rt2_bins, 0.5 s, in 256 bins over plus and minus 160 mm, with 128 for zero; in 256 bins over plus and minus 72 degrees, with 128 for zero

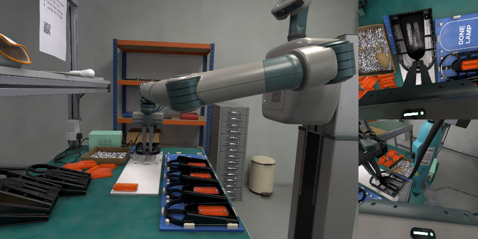R 622 -308 179, 77 29 -58, 35 -94 0, 36. L 630 -69 62, 0 0 -100, -100 -2 0, 13. Base. Camera 531 885 328, -4 -99 -13, -100 3 4

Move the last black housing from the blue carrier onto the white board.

0 128 128 128 128 128 128 204 128 129 113 128 128 128 255 128 128 128
